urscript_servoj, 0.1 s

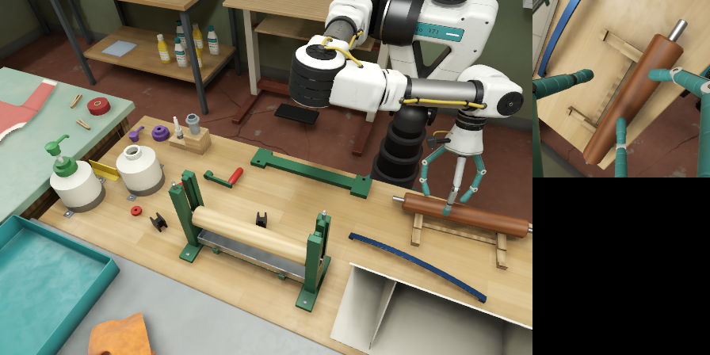R joints 102 0 -96 118 -103 85 113, 322 149 90, 27 9 -96, -95 -10 -28, 84, tips 0 -49 199, 42 24 199, -42 24 199. Torso joints 288. Base. Camera 1010 39 830, -57 -34 -75, -46 89 -5
servoj([1.7735, -0.0006, -1.6685, 2.0644, -1.8061, 1.4880, 1.9742])
rq_move(132)
set_thumb([0.000, -0.049, 0.199])
set_index([0.042, 0.024, 0.199])
set_middle([-0.042, 0.024, 0.199])
set_torso([0.288])
set_base([0.000, 0.000, 0.0000])

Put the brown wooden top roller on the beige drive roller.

servoj([1.7965, -0.2438, -1.6951, 1.9964, -1.8754, 1.5854, 2.1449])
set_base([0.000, 0.000, -0.0001])
